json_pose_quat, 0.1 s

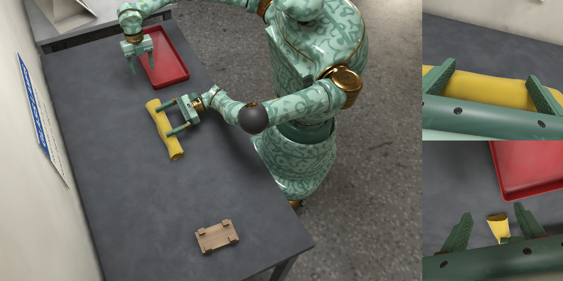R 660 -235 105, -1 26 -97, -100 1 1, 65. L 660 -6 46, 98 -1 -21, -1 -100 0, 110. Base. Camera 834 832 1149, -22 -52 -82, -92 39 0
{"right": {"position": [0.660, -0.235, 0.105], "rotation": [0.088, -0.698, 0.704, 0.094], "gripper": 0.065}, "left": {"position": [0.660, -0.006, 0.046], "rotation": [0.003, 0.778, -0.002, 0.628], "gripper": 0.110}, "base": [0.000, 0.000, 0.000]}

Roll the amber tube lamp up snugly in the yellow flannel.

{"left": {"position": [0.699, -0.007, 0.036], "rotation": [0.003, 0.780, -0.001, 0.626]}}
